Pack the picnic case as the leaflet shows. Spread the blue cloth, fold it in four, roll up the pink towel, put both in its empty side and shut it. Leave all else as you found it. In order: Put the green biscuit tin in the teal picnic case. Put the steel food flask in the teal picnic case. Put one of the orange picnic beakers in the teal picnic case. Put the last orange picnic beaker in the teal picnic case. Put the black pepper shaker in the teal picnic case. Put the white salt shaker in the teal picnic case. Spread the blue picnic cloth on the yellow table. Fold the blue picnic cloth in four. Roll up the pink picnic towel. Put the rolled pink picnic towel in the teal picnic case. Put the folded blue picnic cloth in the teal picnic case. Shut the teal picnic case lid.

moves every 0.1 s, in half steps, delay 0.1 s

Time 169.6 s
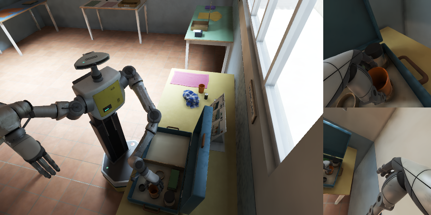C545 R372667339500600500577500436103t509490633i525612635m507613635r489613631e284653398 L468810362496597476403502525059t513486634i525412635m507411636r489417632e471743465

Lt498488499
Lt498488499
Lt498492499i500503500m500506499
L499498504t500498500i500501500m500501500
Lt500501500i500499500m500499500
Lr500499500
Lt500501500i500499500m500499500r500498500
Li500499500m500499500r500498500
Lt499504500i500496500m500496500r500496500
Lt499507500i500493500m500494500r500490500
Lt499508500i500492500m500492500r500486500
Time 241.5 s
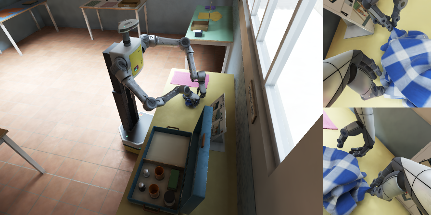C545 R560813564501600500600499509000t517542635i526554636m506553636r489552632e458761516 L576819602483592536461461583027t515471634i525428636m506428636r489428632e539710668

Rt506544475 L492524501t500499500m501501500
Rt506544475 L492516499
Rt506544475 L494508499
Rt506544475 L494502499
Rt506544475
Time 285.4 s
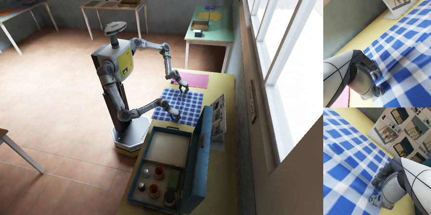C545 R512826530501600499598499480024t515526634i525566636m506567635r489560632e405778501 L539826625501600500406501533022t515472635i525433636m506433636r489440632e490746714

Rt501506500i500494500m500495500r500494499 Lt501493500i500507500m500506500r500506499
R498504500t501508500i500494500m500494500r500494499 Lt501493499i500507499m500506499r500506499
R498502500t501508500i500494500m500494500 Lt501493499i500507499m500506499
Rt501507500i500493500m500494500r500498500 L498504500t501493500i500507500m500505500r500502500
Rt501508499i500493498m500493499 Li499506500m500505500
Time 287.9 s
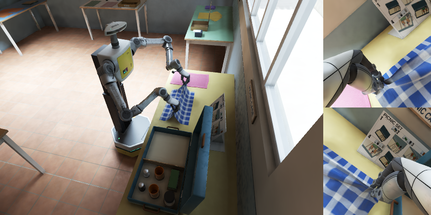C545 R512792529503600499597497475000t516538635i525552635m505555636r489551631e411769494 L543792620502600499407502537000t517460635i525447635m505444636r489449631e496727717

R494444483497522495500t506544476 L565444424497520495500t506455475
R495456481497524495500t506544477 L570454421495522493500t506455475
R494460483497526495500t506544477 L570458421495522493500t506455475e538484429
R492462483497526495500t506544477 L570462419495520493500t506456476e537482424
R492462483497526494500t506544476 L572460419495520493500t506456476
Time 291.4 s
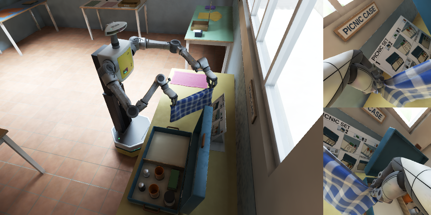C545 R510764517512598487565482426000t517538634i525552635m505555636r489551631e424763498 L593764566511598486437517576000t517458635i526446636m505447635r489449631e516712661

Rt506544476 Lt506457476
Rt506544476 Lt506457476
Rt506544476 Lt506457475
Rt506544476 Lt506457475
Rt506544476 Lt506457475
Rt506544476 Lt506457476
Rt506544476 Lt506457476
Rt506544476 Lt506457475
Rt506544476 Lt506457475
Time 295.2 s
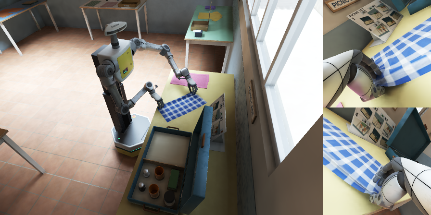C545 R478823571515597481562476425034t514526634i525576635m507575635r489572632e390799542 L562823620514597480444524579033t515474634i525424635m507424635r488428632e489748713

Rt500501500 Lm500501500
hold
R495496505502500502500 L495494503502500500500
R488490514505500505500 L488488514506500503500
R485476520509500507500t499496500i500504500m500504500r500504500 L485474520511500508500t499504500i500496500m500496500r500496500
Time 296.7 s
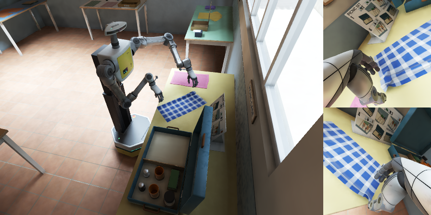C545 R475802576500600500564500423059t512513634i525588636m507588635r489589632e393799562 L558802626500600500442500582060t512487634i525411635m506411636r488411632e499720715

hold
hold
L498496498
hold
L498496498
hold
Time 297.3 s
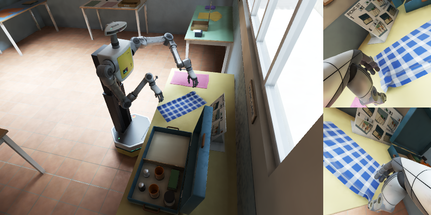C545 R475802576500600500564500423059t512513634i525588636m507588635r489589632e393799562 L559802625500600500442500582060t512487634i525411635m506411636r488411632e499720715

hold
R507500495500494500500 L490498499500496500500
R520500489500488500500e519496466 L482500498500490500500
R537502479500478500500e533492440 L472502496500484498500
R550502473500470500500e538490433 L462502495500480498500
R559502468500466498500e535488438 L456502496500476500500
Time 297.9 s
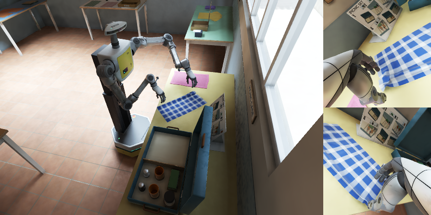C545 R479802574500600500570500428059t512513634i525588636m507588635r489589632e396798556 L556802625500600500437500578060t512487634i525411635m506411636r488411632e497722716

R563502468502464498500e532486442 L454502496500474500500
R563502468502462498500 L454502496500474500500
R563502468500462498500 L454504494500474500500
R565502469500462498500e542468417 L454504494500474500500
R565502467500462498500e549456396 L454504494500474500500
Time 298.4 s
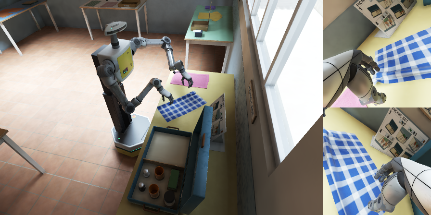C545 R497804566500600500590500457059t512513634i525588636m507588635r489589632e405794541 L544803624500600500420500559060t512487634i525411635m506411636r488411632e492731720

R565502467500462498500e544454405 L456502494500474500500
R563504470502462498500 L457504492502474500500
R560506476502462498500 L459506488502472500500
R555508479502462498500 L464508483500470500500
R553510485500462498500 L467512473500468500500
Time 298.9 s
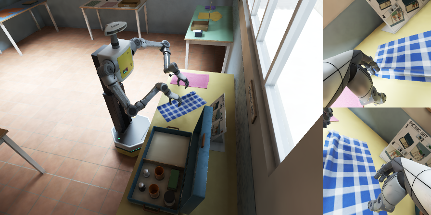C545 R514805559499600500599501490059t512513634i525588636m507588635r489589632e415784521 L534805622500600500407500538060t512487634i525411635m506411636r488411632e490740718

R550512491500462498500 L470514468502466500500
R547516496502462498500 L473516462502466500500
R546516500502462498500 L476516458502464498500e508552430
R544516504502462498500 L478518457500464498500
R544518506502462498500 L478518455500464500500
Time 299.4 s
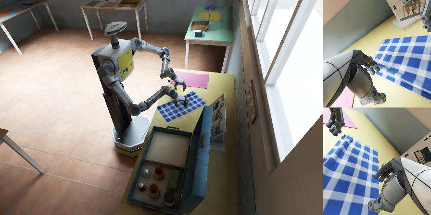C545 R526809558499600500598501520059t512513634i525588636m507588635r489589632e424775514 L528809614500600500401500511060t512487634i525411635m506411636r488411632e490754705

R542520506502462498500 L478520455500464500500
R542518504500464498500 L480518455502464500500
R542518504501464496500 L480518455502464498500
R540520504501464496500 L480520457500464498500e491536420
R530532504502472498500 L482532467500472500500
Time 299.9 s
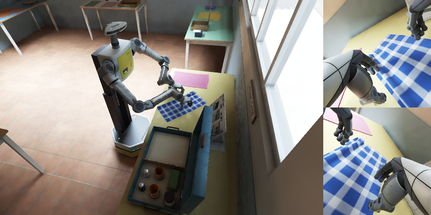C545 R539815559500600500584500554059t512513634i525588636m507588635r489589632e435766514 L523814601501600500403501475060t512487634i525411635m506411636r488411632e488767685

R520542503502482498500 L489544480500482500500
R508544503 L493546491
R500536502 L496536497
R498520502 L496520499
hold
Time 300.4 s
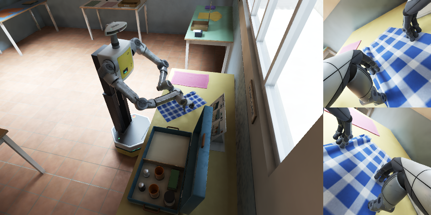C545 R543825560501600501578499563059t512513634i525588636m507588635r489589632e440763518 L521824597501600500407501464059t512487634i525411635m506411635r488411632e485773676

R498500500
L500504502
hold
hold
R496494501
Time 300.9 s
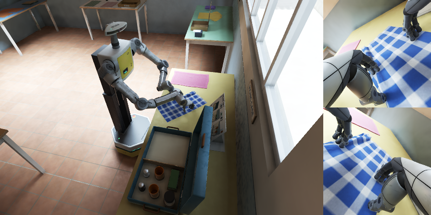C545 R543826559501600501578498563059t512513634i525588636m507588635r489589632e440763519 L521825597500600500407500464060t512487634i525411635m506411635r488411632e484773676

L498498502
hold
L500498502
hold
hold
hold
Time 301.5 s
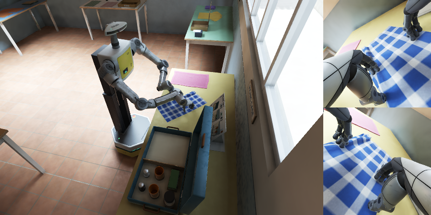C545 R543825560501600501578498563059t512513634i525588636m507588635r489589632e440763518 L521825598501600500407501464060t512487634i525411635m506411635r488411632e484773677

hold
R495500505 L498500498
R493504509 L499504496
R493506509 L498504498
R495504503 L498504500
R496504501 L498504502
L498506500
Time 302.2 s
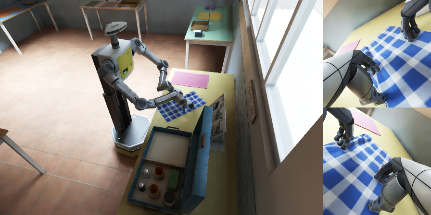C545 R542826561501600501578499563059t512513634i525588636m507588635r489589632e440764519 L521826597501600500407501464060t512487634i525411635m506411635r488411632e484774676

hold
R498506500500500500500t501504500i500498500m500498500r500497500 Lt501497500i500503500m500502500r500503500
Rt501507500i500495500m500495500r500495500 Lt501494500i500505500m500505500r500505500
R498504500t501506500r500495500 Li500505500r500505500
Ri500495500m500495500r500495500 Li500505500m500505500r500505499
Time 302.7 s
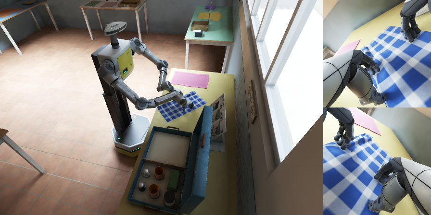C545 R542826561501600500578499563056t513514634i525587636m507586635r489586632e440764519 L521826597501600500407501464057t513486634i525413635m506413635r488413632e484774676

Rt501505500i500495500m500495500r500494500 Lt501495500i500505500m500505500r500506499
Ri500495500m500495500r500494499 Li500505500r500505500
Ri500494500m500495500r500494499 Li500505500m500504500r500505500
Rt501505500i500494500m500495500r500495500 L498504502t501495500i500505500m500504500r500505500
Rt501506500i500494500m500495500r500496500 Li500505500m500504500r500505500
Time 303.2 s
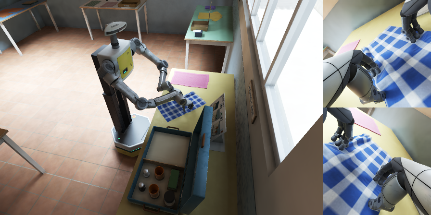C545 R542826561501600500578499563047t513516634i525580636m507579635r489578631e440764519 L521826597501600500407501464048t513483634i525419635m506419635r489421631e484774676

Ri500494500m500495500r500495500 Lt501495500i500505500m500504500r500505500
Rt501506500i500493500m500495500r500495500 Lt501495500i500505500m500504500r500505500
Rt501506500i499493500m500495500r500495500 Lt501495500i500505500m500504500r500505500
Rt501507500i499493499m500495500r500495500 Lt501495500i499505500m500504500r500505500
Rt501507500i499492499m500495500r500495500 Lt501495500i499505500m500504500r500505500
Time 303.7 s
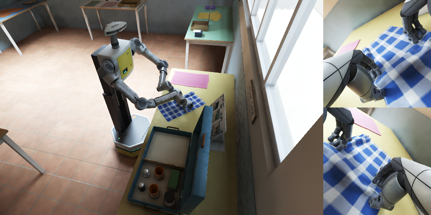C545 R542826561501600500578499563035t514520634i526572636m507571635r489570631e440764519 L521826597501600500407501464037t514479634i525425635m506425635r489429631e484774676

Rt501507499m500495500r500495500 Lt501495500i500506500m500504500r500505500
R498504502t501508500i500495500m500495500r500495500 L500504502t501494500i500506500m500504500r500505500
R498504502t501507500i500496500m500495500r500495500 Lt501494500i500506500m500504500r500505500
Rt501507500i500495500m500495500r500495500 Lt501494500i500506500m500504501r500505500
Rt501508500i500495500m500495500r500495500 Lt501494500i500507499m500504500r500505500
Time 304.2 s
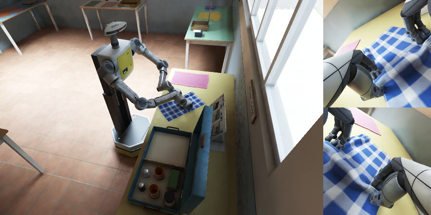C545 R542826561501600500578499563019t515527635i525561635m507563635r489561631e440764519 L521826597501600500407501464023t515472634i525433636m506432635r489438631e484774676

Rt501508500i500495500m500495500r500495500 Lt501494500i500507499m500505500r500505500
Rt501508500i500495500m500495500r500495500 Lt501494500i499507500m500505500r500505500
Rt501504499i500494499m500495500r500495500 Lt501493500m500505500r500505500
Rm500494500 Lt501493500i500506500m500506500r500504500
Rt502517495i498493497m499496498 Lt501492499i500508498m500506499
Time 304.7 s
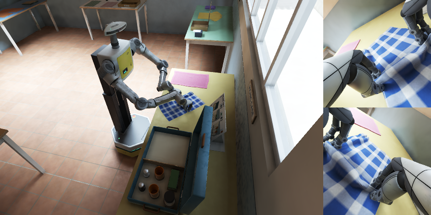C545 R542826561501600500578499563006t516533635i525555636m507556636r489553632e440764519 L521826597501600500407501464010t516466635i525441636m506439636r489446631e484774676

Rt504533488i496486493m499494495 Lt501497499m500507499
Rt506545478i494479489m499490493 Lm500507499
Rt506545477i495477488m499488493 L498504502i499502500m500507499
R498506500t506544477 Lt502482495i497507497m499504497
Rt506544477 Lt504466487i495515493m499508494
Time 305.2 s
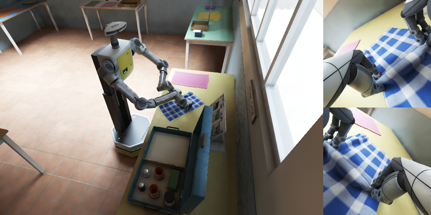C545 R542826561501600501578499563001t516537634i525553635m506555635r489552631e440764519 L521826597501600500407501464006t516467635i526446636m507445637r489449631e484774676

R498504500t506543477i494475487 Lt507453477i494522488m499512492
Rt506543477 Lt507453476i496523488m499513493
Rt506543477 L498504502t507453476i497524487
Rt506543477 Lt506454476
Rt506543477 Lt506454476m499514493
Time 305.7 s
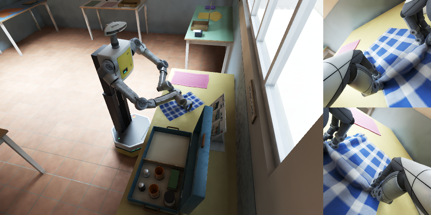C545 R542826561501600501578499563000t517538634i525554636m502555635r489550631e440764519 L521826597501600500407501464002t516463635i524446636m507444635r489449631e484774676

Rt506543477 Lt506455476
R498502500t506543477 Lt506455476
R496494499t506543477 L500494502t506455476
R496480499t506543477 L500480502t506455476
R498454500t506543477m503487494 L498454502t506455476
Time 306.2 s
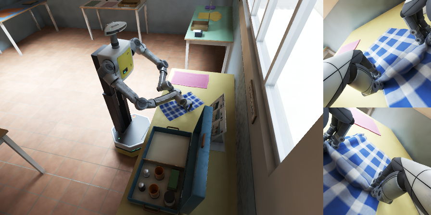C545 R542826561501600501578499563000t517538634i525554636m502555635r489550631e440764519 L521825597501600500407501464001t516462635i525446636m502444636r489449631e484774676

R498432500t506543477 L496432499t506455476
R496422499t506543477 L496422499t506455476e523478493
R496426501t506543477m504487493 L498426500t506455476e523476491
R498442500t506543477 L500442500t506455476e518482490
R500460500t506543477 L498464500t506455476e511490491
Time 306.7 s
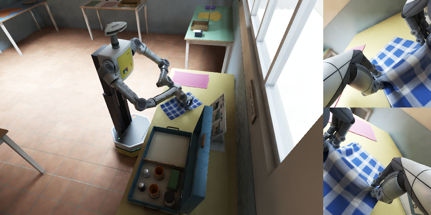C545 R542812561501600501578499563000t517538634i525554636m502554635r489549631e440760514 L521812597501600500407501464001t516462635i525445636m502444636r489449631e488770676

R498482500t506543477 L498482500t506455476
Rt506543477 L498492500t506455476
Rt506543477 Lt506455476
Rt506543477 Lt506455476
Rt506543477 Lt506455476
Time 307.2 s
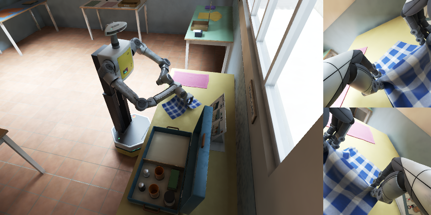C545 R542805561501600501578499563000t517538634i525554636m502554635r489549631e441758513 L521805597501600500407501464001t516462635i525445636m502444636r489449631e489769675

Rt506543477 Lt506455476
Rt506543477 L498500500t506455476
R498500500t506543477 Lt506455476
Rt506543477 L496500499t506455476
Rt506543477 Lt506455476
Rt506543477 Lt506455476
Rt506543477 L498498500t506455476
R498494502t506543477 L498494500t506455476
R498480502t506543477 L498480498t506455476e519480497
